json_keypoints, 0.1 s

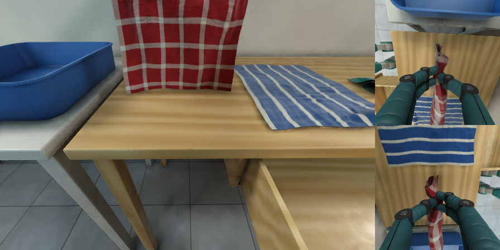R 598 -98 1011, 0 0 -100, -100 -2 0, 0, tips 0 -8 144, 12 4 147, -12 3 143. L 597 115 1011, 1 -1 -100, 100 1 1, 0, tips 0 7 145, 12 -5 146, -12 -5 146. Base. Head 0 38. Camera 188 0 973, 79 0 -61, 0 -100 0
{"right": {"points": [597.8, -98.6, 1130.7, 608.1, -98.1, 1010.7, 588.1, -98.4, 1010.7], "thumb": [0.0, -8.3, 144.4], "index": [11.5, 3.7, 146.8], "middle": [-11.5, 3.2, 143.2]}, "left": {"points": [596.1, 115.8, 1131.1, 607.2, 114.7, 1011.2, 587.2, 114.5, 1011.0], "thumb": [0.0, 6.7, 144.7], "index": [11.5, -4.8, 146.4], "middle": [-11.5, -5.2, 145.7]}, "base": [0.0, 0.0, 0.000], "head": [0.001, 0.661]}

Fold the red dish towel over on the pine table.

{"right": {"points": [574.9, -99.7, 1109.6, 589.4, -99.1, 990.1, 569.4, -99.5, 989.3], "thumb": [0.0, 1.3, 140.0], "index": [11.5, -7.6, 141.6], "middle": [-11.5, 0.9, 142.3]}, "left": {"points": [573.3, 115.8, 1110.0, 588.5, 114.7, 990.5, 568.6, 114.4, 989.7], "thumb": [0.0, -5.1, 139.1], "index": [11.5, 4.2, 142.4], "middle": [-11.5, 2.6, 142.4]}, "base": [0.0, -0.1, 0.000]}
